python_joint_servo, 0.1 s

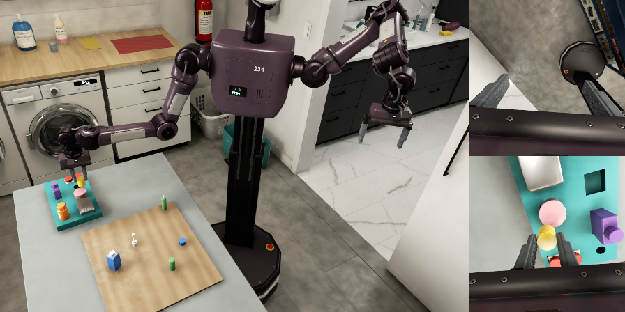R joints 9 17 52 79 24 -98 71, 309 -629 93, 0 0 -100, 51 -86 0, 29. L joints 22 135 -16 120 -77 41 109, 308 450 451, 0 0 -100, 0 -100 0, 110. Torso joints 912. Base. Camera 1331 112 1085, -79 -10 -60, -16 99 5
right.servo_j([0.149, 0.293, 0.916, 1.378, 0.418, -1.717, 1.239])
right.gripper.move(0.029)
left.servo_j([0.392, 2.356, -0.286, 2.094, -1.345, 0.719, 1.904])
left.gripper.move(0.110)
torso.move(0.912)
base.move(0.000, 0.000, 0.000)

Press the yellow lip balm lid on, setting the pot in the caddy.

right.servo_j([0.173, 0.342, 0.981, 1.286, 0.391, -1.674, 1.194])
right.gripper.move(0.000)
left.servo_j([0.391, 2.356, -0.286, 2.093, -1.345, 0.718, 1.904])
